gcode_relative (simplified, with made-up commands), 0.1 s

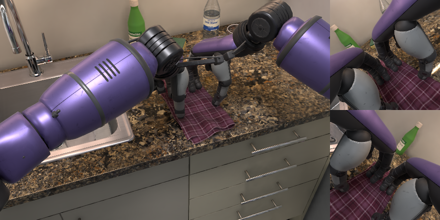R 910 -76 27, -3 10 -99, 91 42 1, 72, tips 27 32 217, 41 130 219, 11 131 219, -17 71 116, -37 69 104. L 887 22 28, 0 -11 -99, -99 11 -2, 72, tips 27 -33 217, 41 -131 220, 11 -132 219, -17 -71 116, -37 -69 105. Camera 113 202 713, 73 -13 -67, -21 -98 -4

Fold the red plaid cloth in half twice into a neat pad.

T1 G91 G1 X0.0 Y0.0 Z0.0 A0.0 B0.0 C0.0 S73.8
T1 M100 (thumb) 1.4 6.6 0.7
T1 M100 (middle) 0.1 -2.7 -0.1
T1 M100 (ring) 0.0 0.0 -1.2
T2 G91 G1 X0.0 Y0.0 Z0.0 A0.0 B0.0 C0.0 S83.5
